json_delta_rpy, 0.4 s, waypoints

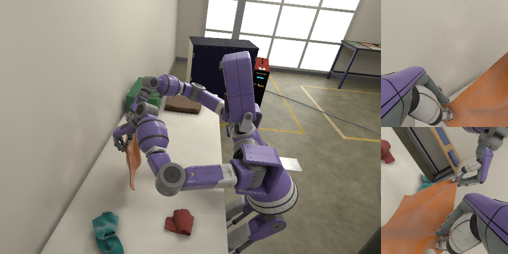R 607 -155 320, 42 3 -91, 2 100 4, 0, tips 16 38 125, 22 52 126, 2 48 125, -12 46 122. L 593 45 320, 0 0 -100, -100 0 0, 0, tips 17 -41 125, 22 -53 126, 3 -46 125, -13 -47 121. Base. Camera 318 872 991, -1 -84 -54, -99 -5 9

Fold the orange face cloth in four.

{"right": {"position": {"x": 33.2, "y": -1.7, "z": -17.9}, "rotation": {"roll": -0.1, "pitch": -0.2, "yaw": -0.1}, "thumb": {"thumb_x": 3.9, "thumb_y": 38.6, "thumb_z": -20.4}, "index": {"index_x": -4.7, "index_y": -25.8, "index_z": -13.0}, "middle": {"middle_x": 3.3, "middle_y": -10.2, "middle_z": -6.0}, "ring": {"ring_x": 0.0, "ring_y": 0.8, "ring_z": 0.0}}, "left": {"position": {"x": 34.6, "y": -2.7, "z": -18.0}, "rotation": {"roll": -0.1, "pitch": -2.5, "yaw": 0.0}, "thumb": {"thumb_x": 3.3, "thumb_y": -37.6, "thumb_z": -20.9}, "index": {"index_x": -3.2, "index_y": 24.9, "index_z": -12.2}, "middle": {"middle_x": 2.6, "middle_y": 9.5, "middle_z": -5.7}, "ring": {"ring_x": 0.0, "ring_y": 0.1, "ring_z": 0.0}}, "base": {"forward": -0.1, "left": -0.1, "turn_left": 0.0}}
